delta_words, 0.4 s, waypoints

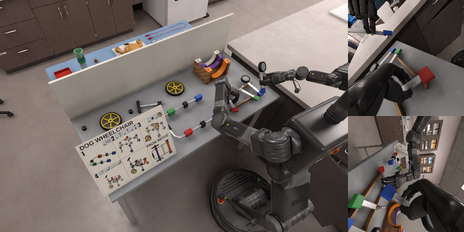R 603 1001 1019, -60 63 50, -77 -27 -58, 14, tips 15 31 124, 24 61 126, 6 61 125, -10 43 56, -22 42 51. L 425 1144 966, 0 100 0, -96 0 -29, 18, tips 15 -30 125, 24 -62 126, 6 -62 126, -10 -40 66, -22 -39 60. Base. Camera 1179, 3 81 59, 100 -3 0

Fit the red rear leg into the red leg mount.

R right 0 tipaway 0 close 14t502529488i497484494m500486493r500500500l501499501 L right 0 close 18t503468486i497514494m499513493r500500497l501499497
